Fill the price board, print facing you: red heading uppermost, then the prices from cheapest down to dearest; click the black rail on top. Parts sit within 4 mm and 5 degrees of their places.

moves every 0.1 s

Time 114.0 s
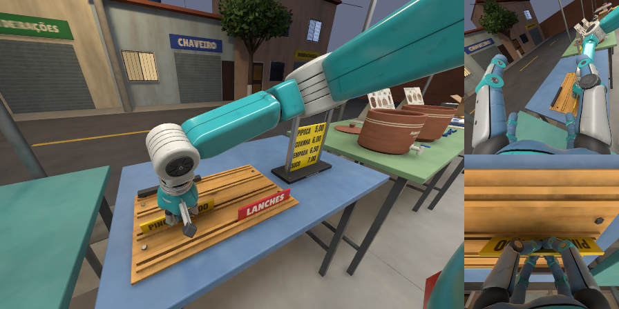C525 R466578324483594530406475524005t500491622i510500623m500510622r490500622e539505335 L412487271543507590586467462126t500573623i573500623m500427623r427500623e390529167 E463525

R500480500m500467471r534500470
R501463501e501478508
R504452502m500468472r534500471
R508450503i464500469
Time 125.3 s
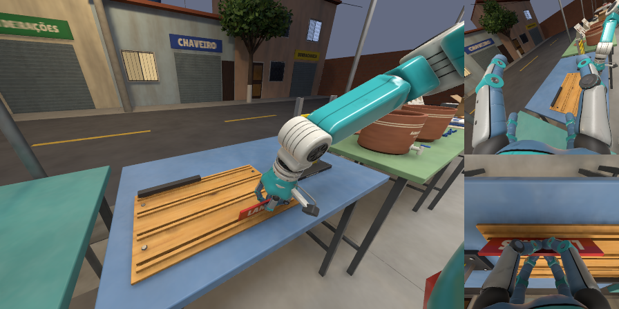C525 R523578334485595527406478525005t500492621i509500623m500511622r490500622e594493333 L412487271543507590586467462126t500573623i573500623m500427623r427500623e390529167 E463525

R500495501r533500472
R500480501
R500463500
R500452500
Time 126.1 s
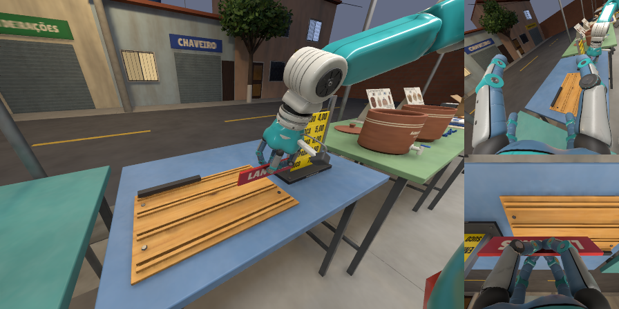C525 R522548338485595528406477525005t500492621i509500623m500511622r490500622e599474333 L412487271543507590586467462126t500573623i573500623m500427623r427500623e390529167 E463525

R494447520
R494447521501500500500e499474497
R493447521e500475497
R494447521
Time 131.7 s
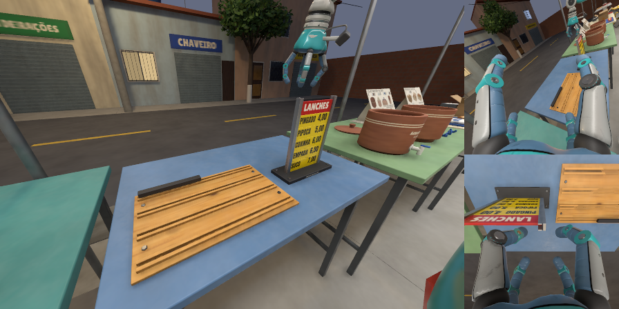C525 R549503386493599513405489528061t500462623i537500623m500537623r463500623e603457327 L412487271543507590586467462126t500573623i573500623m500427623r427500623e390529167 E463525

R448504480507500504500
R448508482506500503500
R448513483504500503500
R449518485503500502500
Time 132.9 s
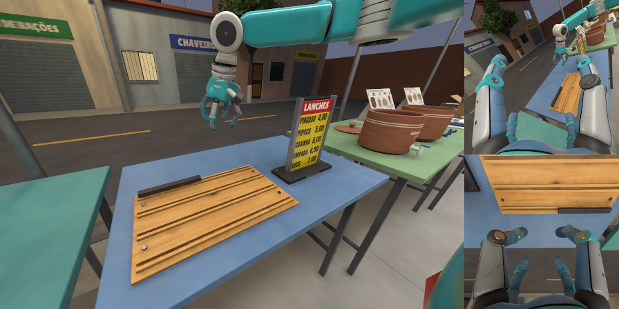C525 R486532369486595526406479526061t500462623i537500623m500537623r463500623e565475343 L412487271543507590586467462126t500573623i573500623m500427623r427500623e390529167 E463525

R456531490502500501500
R456531490e458519496
R455531489501500501500e455518493
R455531489502500501500
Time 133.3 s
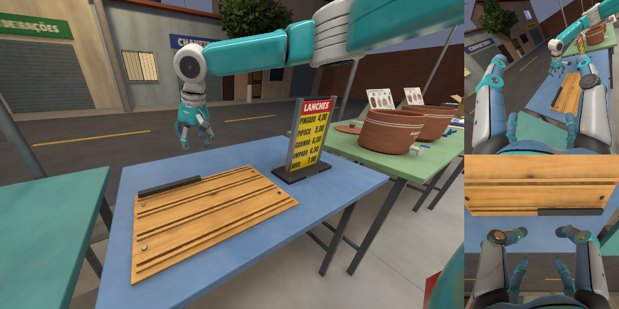C525 R467546365485595528406478526061t500462623i537500623m500537623r463500623e546483341 L412487271543507590586467462126t500573623i573500623m500427623r427500623e390529167 E463525

R456531489502500501500
R459528490
R467522492501500501500
R478515494
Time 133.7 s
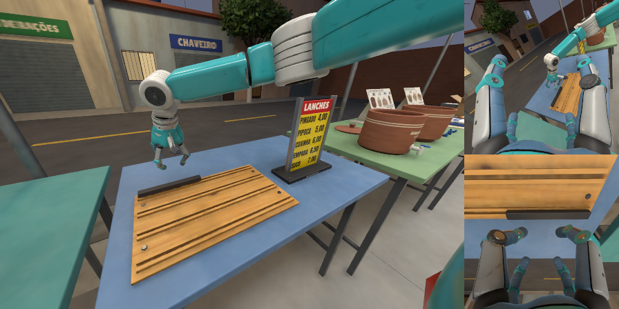C525 R449559361485594529406477526061t500462623i537500623m500537623r463500623e528492334 L412487271543507590586467462126t500573623i573500623m500427623r427500623e390529167 E463525

R490506497
hold
hold
hold
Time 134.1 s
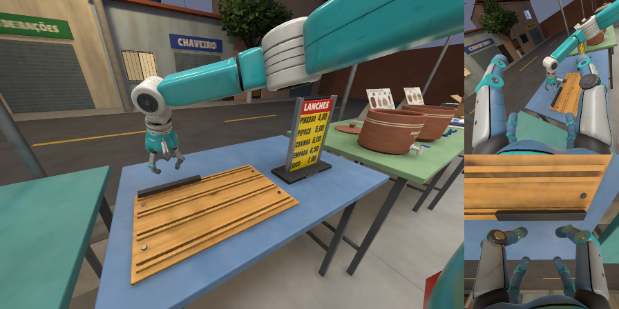C525 R447561360484594530406476526061t500462623i537500623m500537623r463500623e525493333 L412487271543507590586467462126t500573623i573500623m500427623r427500623e390529167 E463525

hold
R502515499499500499500
R502532498497499499500t500504500i496500500m500496500r504500500
R503538497497499498500t500505500i495500500m500495500r505500500
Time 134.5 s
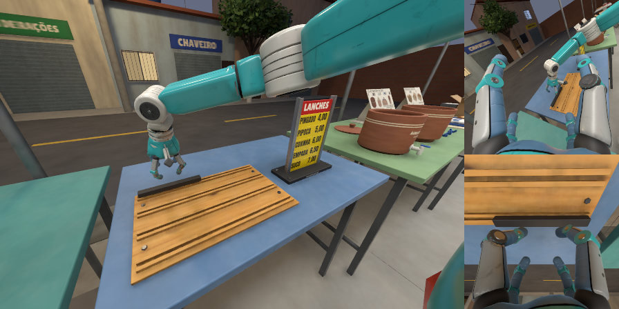C525 R447568360485595528406478526060t500463623i537500623m500537623r463500623e523497331 L412487271543507590586467462126t500573623i573500623m500427623r427500623e390529167 E463525

R502533498498500499500t500505500i495500500m500495500
R502528497499500500500t500505500i495500500m500495500r505500500
R502522497t500505500i495500500m500495500r505500500
R501511498t500505500i495500500m500495500r505500500
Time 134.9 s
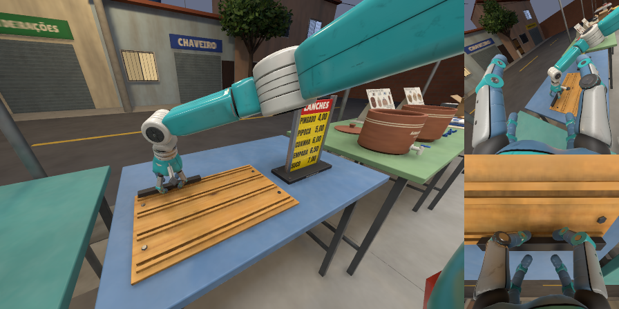C525 R448580359486596526406479526047t500470623i531500623m500531623r469500623e521504327 L412487271543507590586467462126t500573623i573500623m500427623r427500623e390529167 E463525

Rt500505500i495500500m500495500r505500500
Rt500505500i495500500m500495500r505500500
Rt500505500i495500500m500495500r505500500
Rt500505500i495500500m500495500r505500500
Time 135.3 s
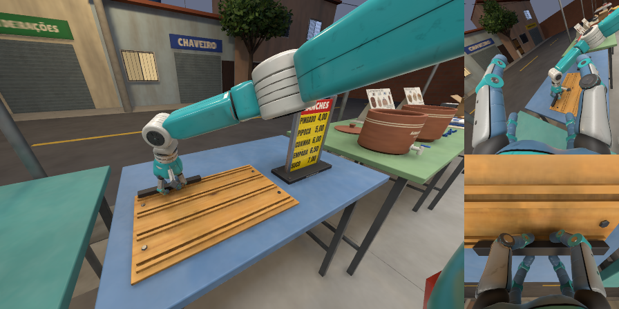C525 R448581359486596526406479526035t500476623i525500623m500525623r475500623e521505326 L412487271543507590586467462126t500573623i573500623m500427623r427500623e390529167 E463525

Rt500505500i495500500m500495500r505500500
Rt500503500i495500500m500495500r505500500
Rt500501500i499500500m500498500r501500500
Rt500515492i480500489m500479489r521500489
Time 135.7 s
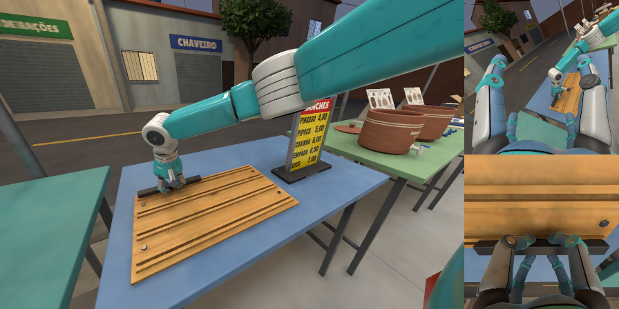C525 R448581359486596526406479526031t500478624i522500624m500523624r477500624e521504326 L412487271543507590586467462126t500573623i573500623m500427623r427500623e390529167 E463525

Rt500528482i463500473m500463472r537500473
Rt500535473i456500459m500456458r544500459
Rt500533474m500458462r542500463
Rt500532475
hold
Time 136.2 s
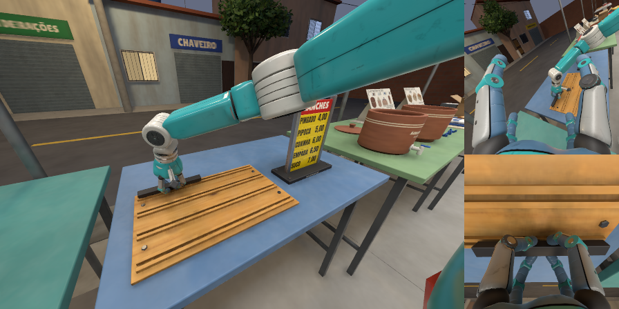C525 R448581358486596526406479526024t500482622i520500623m500519622r481500621e521505326 L412487271543507590586467462126t500573623i573500623m500427623r427500623e390529167 E463525

Ri457500459
R501498501
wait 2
R501481500e503487508
R502463500
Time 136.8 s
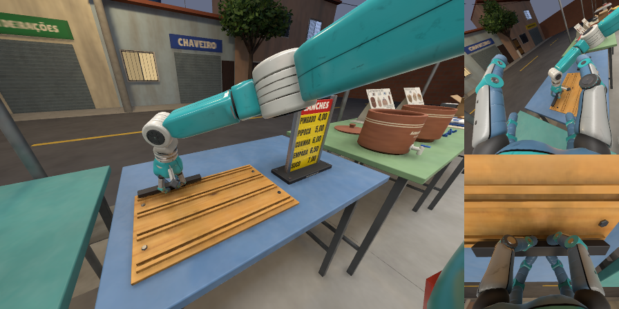C525 R448579359486596526406479526024t500482622i520500623m500519622r481500621e522503328 L412487271543507590586467462126t500573623i573500623m500427623r427500623e390529167 E463525

R504453499
R508453498
R517452502
R526455505500500500500
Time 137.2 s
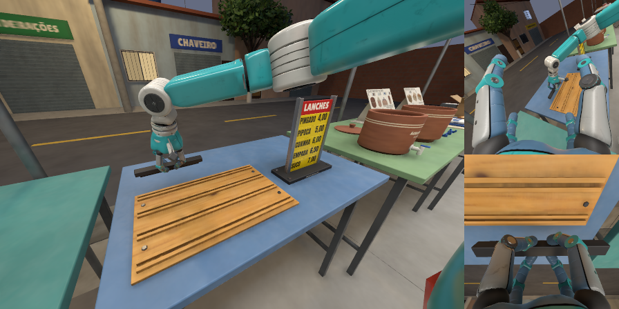C525 R452560359486596526406479526024t500482622i520500623m500519622r481500621e530492335 L412487271543507590586467462126t500573623i573500623m500427623r427500623e390529167 E463525

R532457507501500500500
R535459507e537473515
R536459508i457500458m501458463e537473512
R537460508500500500500
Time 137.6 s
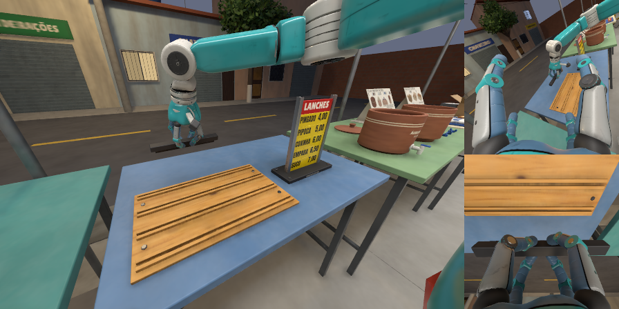C525 R466541363486595527406478526024t500482622i520500623m500519622r481500621e546480342 L412486271543507590586467462126t500573623i573500623m500427623r427500623e390529167 E463525

R537459508501500501500
R537460508
R536460508
R536460508501500500500
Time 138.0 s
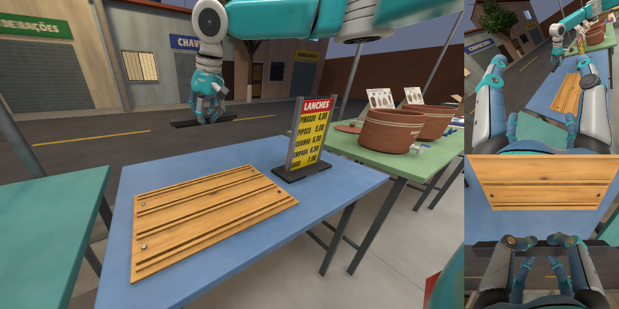C525 R482525366485595528406477525024t500482622i520500623m500519622r481500621e562471343 L412486271543507590586467462126t500573623i573500623m500427623r427500623e390529167 E463525

R536460508
R537461508
R539463509
R542467510501500500500e537480488
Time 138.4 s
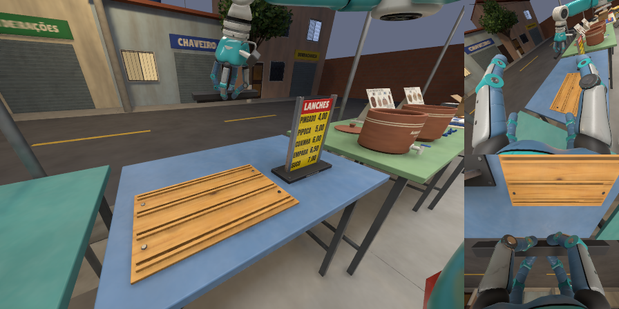C525 R497509370484594529406477525024t500482622i520500623m500519622r481500621e577463340 L412486271543507590586467462126t500573623i573500623m500427623r427500623e390529167 E463525

R545472512
R547476513499500500500i456499457m501458463r541499464
R548482515496501498500m501458463r541499464
R549486516495500497500m501458463r541499464
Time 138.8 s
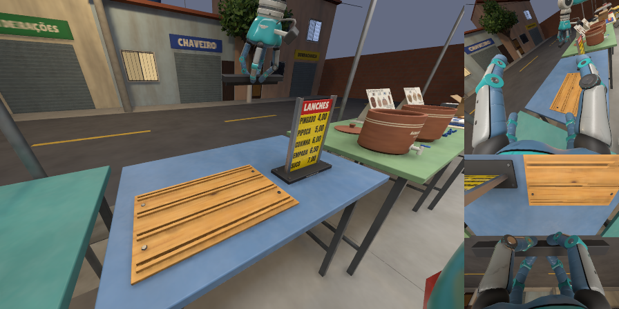C525 R517499376485595528406478526024t500482622i520500623m500519622r481500621e592458334 L412487271543507590586467462126t500573623i573500623m500427623r427500623e390529167 E463525

R550492516494500497500m501458463r541499464
R551496516494500497500m501458463r541499464
R551500517494500496500m501458463r541499464
R550502517495500496500m501458463r541499464
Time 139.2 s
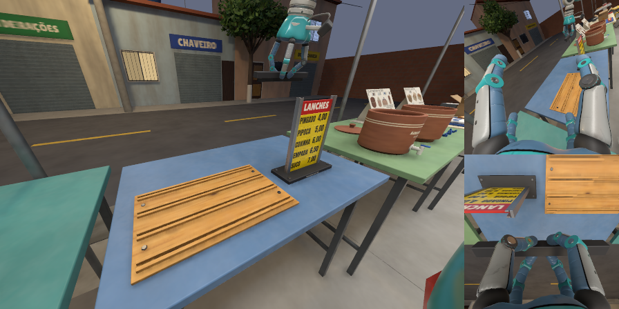C525 R539498383490598519405485527024t500482622i520500623m500519622r481500621e601457329 L412487271543507590586467462126t500573623i573500623m500427623r427500623e390529167 E463525

R550502517495500497500m502458463r541499464
R551502517495500497500i456499456m502458463r541499464
R550502517494500497500m502458463r541499464
R548502517495500497500m502458463r541499464
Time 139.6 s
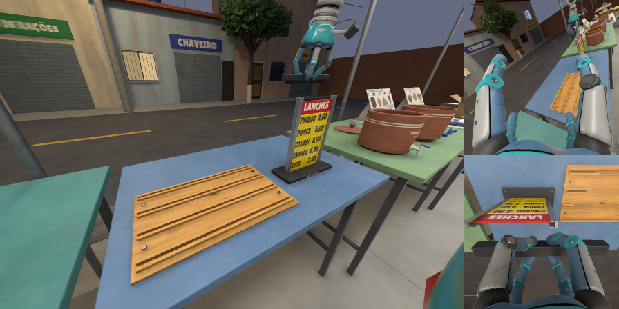C525 R560499391494599511404491528024t500482622i520500623m500519622r481500621e605457326 L412487271543507590586467462126t500573623i573500623m500427623r427500623e390529167 E463525

R539502514496500498500i456499456m502458463r541499464
R529501509497500498500i456499456m502458463r541499464
R515499504i456499456m502458463r541499465
R505499501i456499456m502458464r541499465
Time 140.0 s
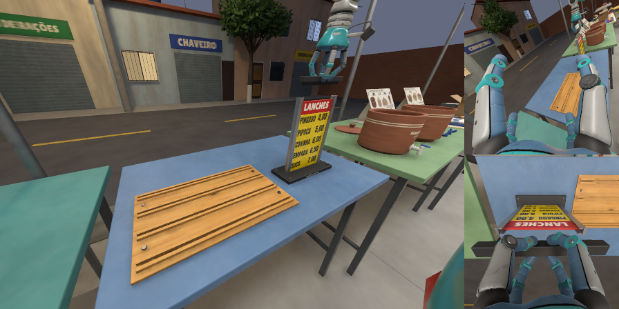C525 R573500395496600506404495528024t500482622i520500623m500519622r481500621e604458326 L412487271543507590586467462126t500573623i573500623m500427623r427500623e390529167 E463525

Ri456499456m502458464r541499465
Ri456499456m502458463r541499465
R500500500i456499456m502458463r541499465
R500509500i456499456m502458463r541499465
R500519499500501501500i456499455m502458463r541499465e503502499
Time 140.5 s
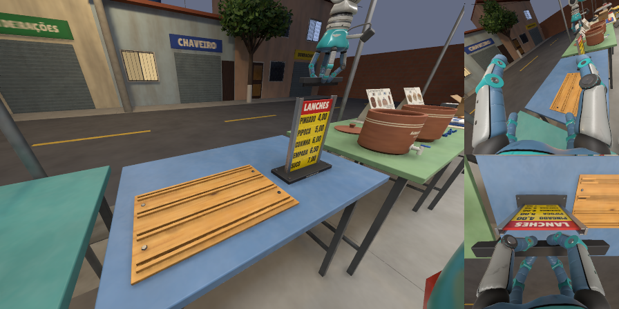C525 R573502395497600506404495528024t500482622i520500623m500519622r481500621e605458326 L412487271543507590586467462126t500573623i573500623m500427623r427500623e390529167 E463525

R500519499i456499455m502459463r541499465e503501498
R501515499i456499455m502459463r541499465e502501499
R500512499i456499455m502459463r541499465
R500512500i456499455m502459463r541499465
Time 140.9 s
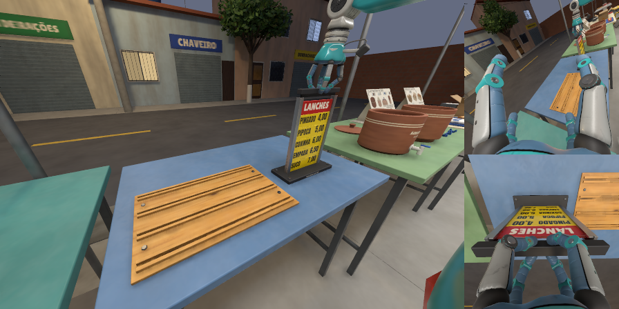C525 R573510395496600506405494529024t500482622i520500623m500519622r481500621e606459326 L412487271543507590586467462126t500573623i573500623m500427623r427500623e390529167 E463525

R501511500i456499455m502459463r541499465
R501509500m502459463r541499465
R501513500t501531476i457499456m502459463r541499465
R501516500t501531476i457499456m502458463r541499465
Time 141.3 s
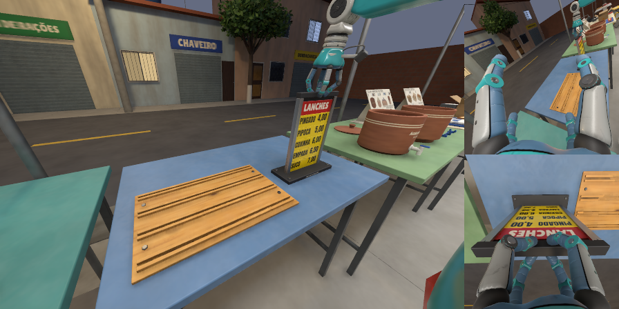C525 R573512396495600507405493529024t500482622i520500622m500519622r481500621e606460326 L412487271543507590586467462126t500573623i573500623m500427623r427500623e390529167 E463525

R501516500i457500460m500458461r542500462
hold
hold
R501509500
R501502500
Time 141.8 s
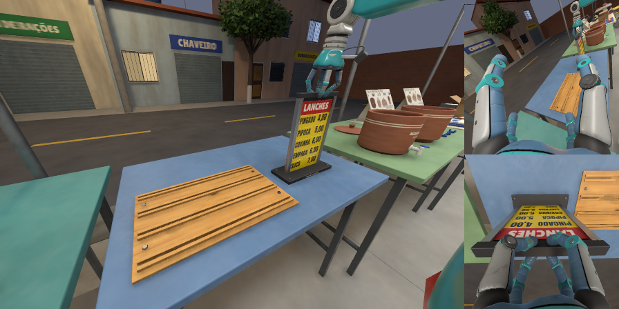C525 R573512396495600507405493529024t500482622i520500622m500519622r481500621e606460326 L412487271543507590586467462126t500573623i573500623m500427623r427500623e390529167 E463525

R501499500499500499500
R501497500
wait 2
R501498500t500525483i464500472m500465473r535500474
R501499500t500509496i485500494m500486494r514500494
